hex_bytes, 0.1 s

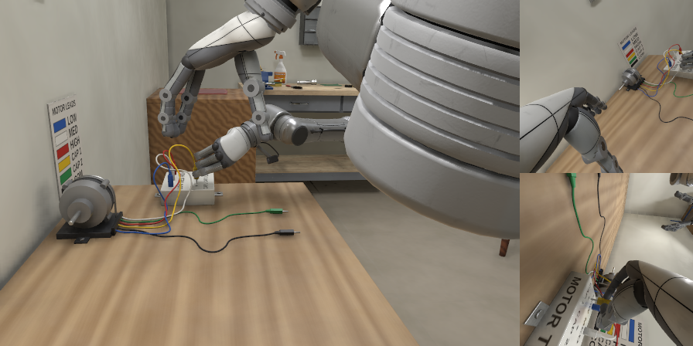R -148 282 927, -87 49 10, -14 -4 -99, 0, tips 18 38 122, 19 62 124, 7 47 71, -11 45 63. L -49 101 534, 0 100 0, 98 0 -20, 104, tips 9 10 133, 25 -112 135, 6 -113 135, -11 -113 131. Camera 1157, 1 29 96, 100 -2 0

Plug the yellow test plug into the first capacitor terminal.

8197FD80D800800800FF2800800800800800800800800800800800800800800800800800800000800800800800800800800800800800800800
